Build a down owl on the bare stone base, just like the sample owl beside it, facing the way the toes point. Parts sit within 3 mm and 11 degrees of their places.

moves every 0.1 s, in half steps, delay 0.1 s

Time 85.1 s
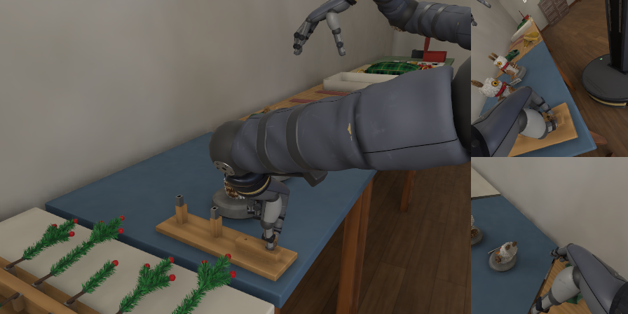C520 R555522508500600500409500542096t515488623i521606624m504606625r487607622l472604602e628501555 L514589391500600500456500410001t515464625i516441626m506456569r491460561l479461555e549514315

L500474502500498500500
L498462510500490500500
L497454520500482500500m500500498r500499499l500499499
L492448536500466500500
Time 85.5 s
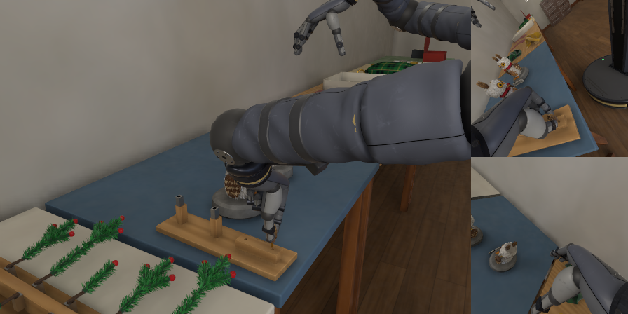C520 R555522508500600500409500542096t515488623i521606624m504606625r487607622l472604602e628501555 L514584392500600500459500409001t515464625i516441626m506456566r490459559l479460553e550513314

L488444553500450500500
L487444561500442500500r500499499
L487444563500440500500e492480510
L487444563502440500500e487476513
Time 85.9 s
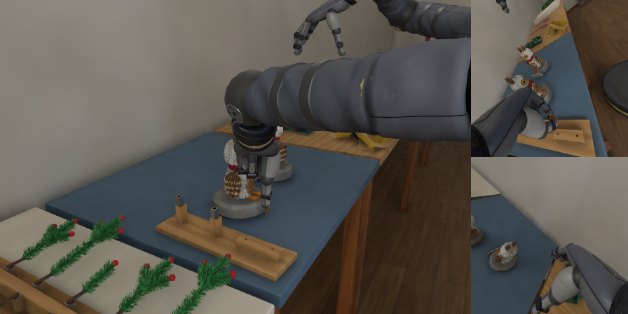C520 R555522508500600500409500542096t515488623i521606624m504606625r487607622l472604602e628501555 L512572402500600500492500400001t515464625i516441626m506456565r490458558l478459552e550511314

L487444565502440500500e479474521
L487446565500440500500
L487444565500438500500
L487444565502438500500
